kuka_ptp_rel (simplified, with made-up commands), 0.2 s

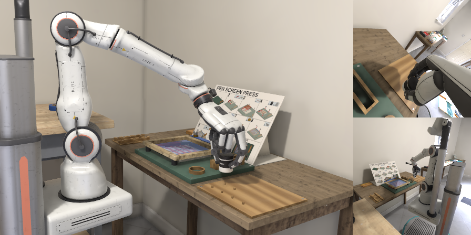R joints 31 -12 129 -55 51 61, 406 -313 80, 1 -2 -100, 18 -98 2, 36, tips 22 37 176, 33 95 178, 9 95 178, -14 61 79, -31 59 72. Torso joints 351. Base. Camera -494 -1095 455, 64 74 -20, 76 -65 3

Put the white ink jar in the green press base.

PTP_REL {A1 -7.66, A2 -2.26, A3 1.63, A4 -4.53, A5 10.88, A6 8.54}
GRIP(21.5)
